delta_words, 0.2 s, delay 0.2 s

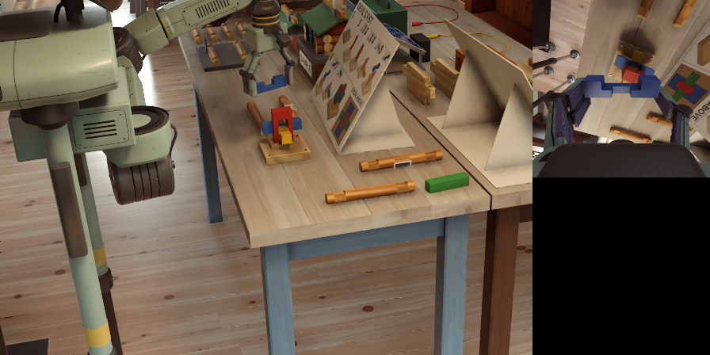R -37 667 1823, 0 100 1, 84 0 54, 95. Base. Camera 852, -3 45 89, 100 7 0

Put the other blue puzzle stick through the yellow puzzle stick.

R right 32 down 80 near 42 cw 20 close 7 B500500500
